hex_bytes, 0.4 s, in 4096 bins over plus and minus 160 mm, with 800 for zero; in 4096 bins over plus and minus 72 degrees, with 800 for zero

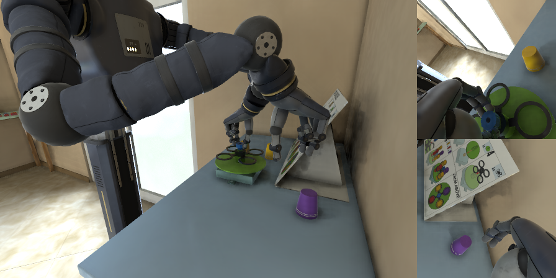R 164 153 376, 0 100 1, 93 -1 37, 60, tips 15 10 124, 24 84 125, 6 84 125, -10 40 66, -21 39 59. L 100 224 638, -1 100 0, 57 0 -82, 23, tips 16 -28 124, 23 -66 125, 6 -66 124, -10 -43 56, -22 -42 50. Base. Camera 336, -1 30 95, 100 4 0

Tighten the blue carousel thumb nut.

8008008008008008006018008008008008008008008008008008008008008008008008068008037F9A5BEBB800800800800800800800800800800800800800800800800800800
